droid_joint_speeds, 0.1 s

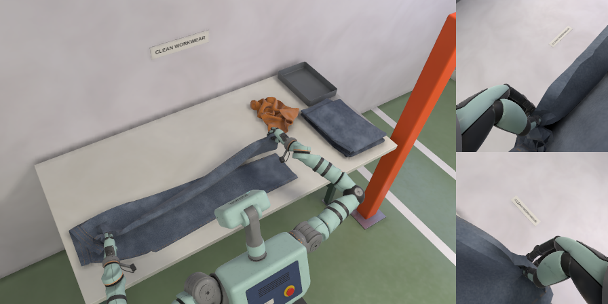R joints 14 92 28 112 62 -40 55, 634 -414 163, 70 4 -71, 71 4 71, 0, tips 14 37 102, 22 46 105, 3 47 104. L joints 158 141 -143 120 4 -3 76, 567 427 50, 75 -15 -64, -63 13 -77, 0, tips 13 -37 102, 15 -51 106, 3 -49 104. Torso joints 63. Base. Camera -381 490 1554, 55 -36 -75, -52 -85 3

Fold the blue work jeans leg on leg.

[0.06, -0.03, -0.21, 0.00, -0.17, 0.07, 0.06, 1.00, 0.000, 0.000, 0.000, 0.000, 0.000, 0.000, 0.000, 0.000, 0.000, 0.00, 0.00, 0.00, 0.00, 0.00, 0.00, 0.00, 1.00, 0.000, 0.000, 0.000, 0.000, 0.000, 0.000, 0.000, 0.000, 0.000, 0.000, 0.000, 0.000, 0.00]
